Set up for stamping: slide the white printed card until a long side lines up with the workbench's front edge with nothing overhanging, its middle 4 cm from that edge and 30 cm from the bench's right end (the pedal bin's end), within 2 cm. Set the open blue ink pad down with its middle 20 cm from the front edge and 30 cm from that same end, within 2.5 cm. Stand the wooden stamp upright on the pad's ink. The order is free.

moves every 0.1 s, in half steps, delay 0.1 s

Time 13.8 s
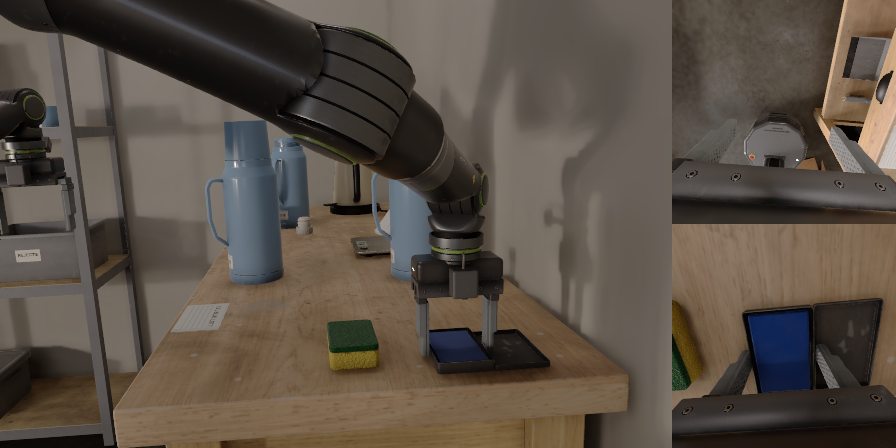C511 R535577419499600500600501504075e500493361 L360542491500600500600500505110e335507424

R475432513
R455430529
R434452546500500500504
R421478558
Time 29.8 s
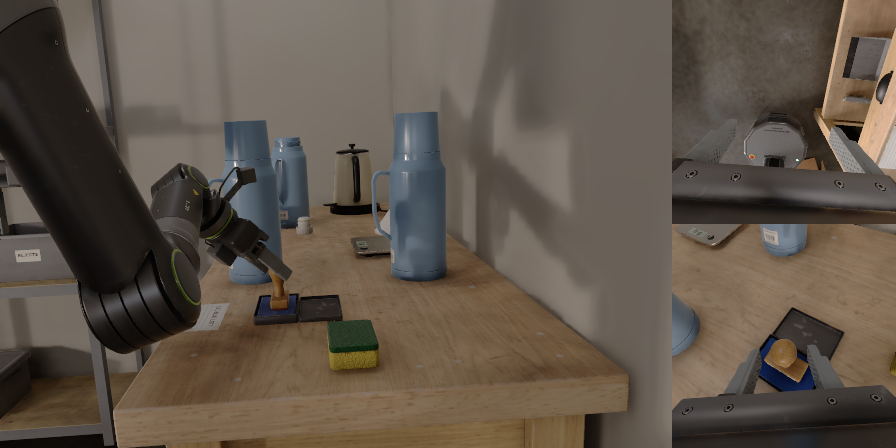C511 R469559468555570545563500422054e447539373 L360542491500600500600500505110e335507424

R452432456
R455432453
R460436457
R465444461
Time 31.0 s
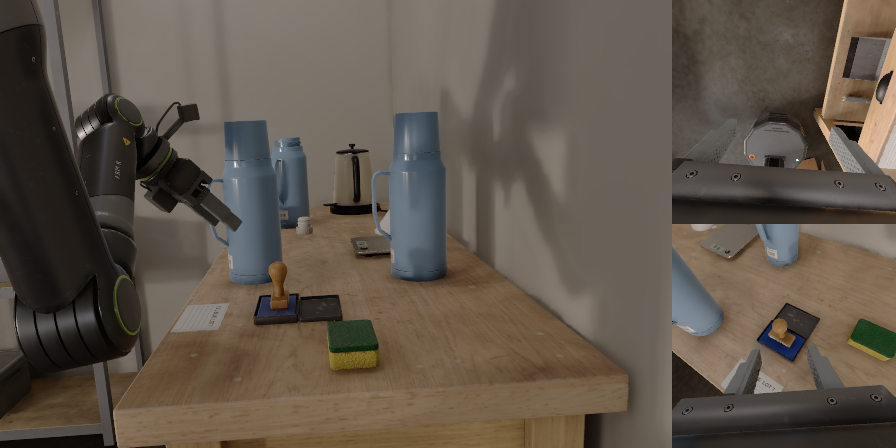C511 R455537454555571545563500422054e434542372 L360542491500600500600500505110e335507424

hold
hold
hold
hold
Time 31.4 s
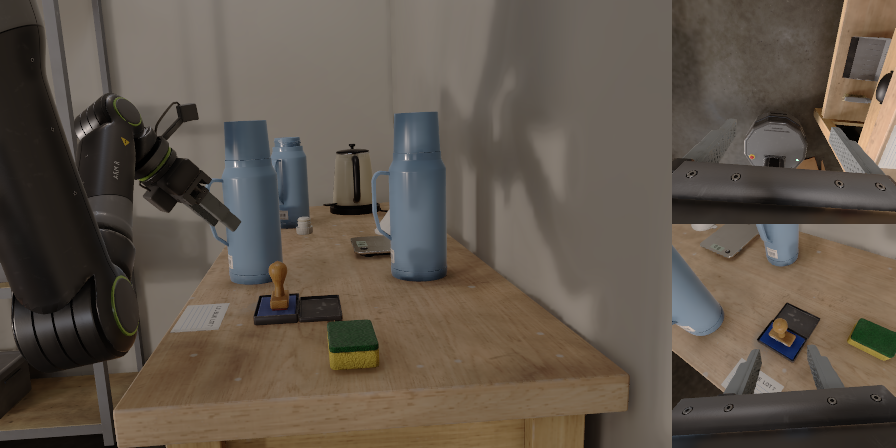C511 R455537454555571545563500422054e434542372 L360542491500600500600500505110e335507424

hold
hold
hold
hold
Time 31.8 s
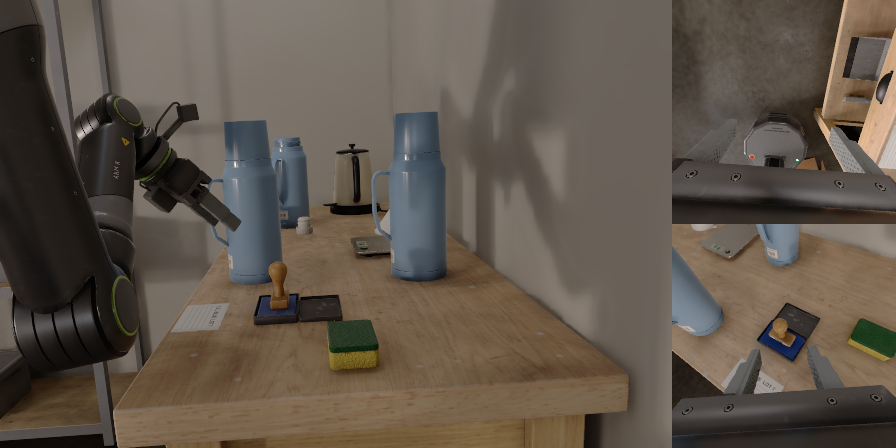C511 R455537454555571545563500422054e434542372 L360542491500600500600500505110e335507424

hold
hold
hold
hold
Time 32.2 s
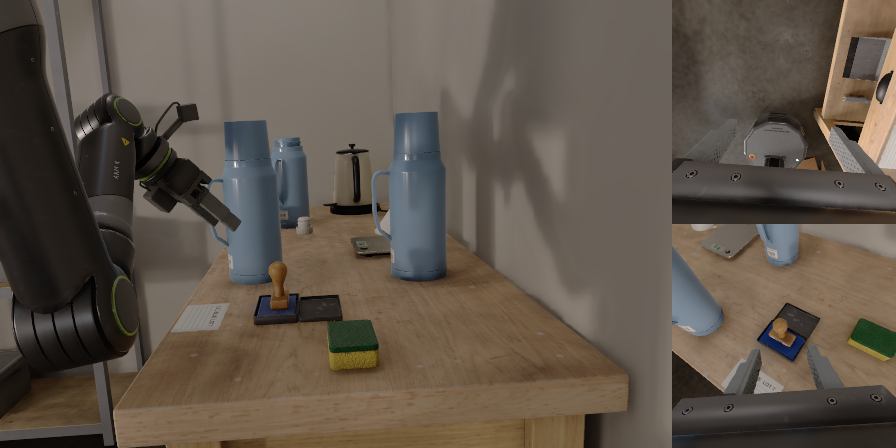C511 R455537454555571545563500422054e434542372 L360542491500600500600500505110e335507424

done
